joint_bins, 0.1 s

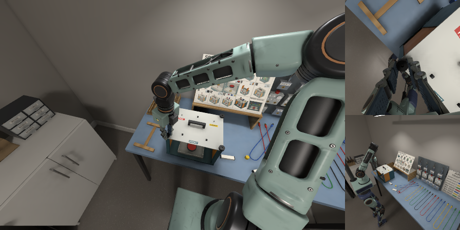R joints 19 40 80 121 -46 61 23, 309 267 212, 0 0 -100, 89 -46 0, 23. Torso joints 434. Base. Head 15 49. Camera -5 155 728, 64 18 -75, 27 -96 0

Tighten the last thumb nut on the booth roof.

124 119 120 128 137 122 159 24 128 128 128 128 128 128
